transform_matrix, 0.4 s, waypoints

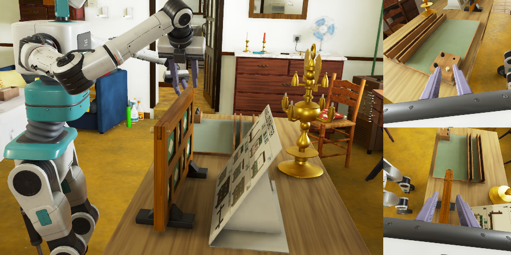R 511 -271 321, 10 59 -80, 99 -17 0, 47. L 515 456 113, 32 -75 -58, -92 -39 0, 31. Base. Camera 500 -1497 546, 3 96 -29, 100 -2 3
right matrix: 0.137 0.986 0.099 0.511 0.786 -0.169 0.594 -0.271 0.603 -0.004 -0.798 0.321; gripper: 0.047
left matrix: 0.221 -0.923 0.316 0.515 -0.537 -0.386 -0.750 0.456 0.814 -0.004 -0.581 0.113; gripper: 0.031
base: 0.000 0.000 0.000

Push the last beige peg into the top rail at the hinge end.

right matrix: 0.137 0.985 0.100 0.511 0.786 -0.170 0.595 -0.269 0.603 -0.003 -0.798 0.306
left matrix: 0.227 -0.920 0.318 0.518 -0.541 -0.391 -0.745 0.448 0.810 -0.003 -0.587 0.102
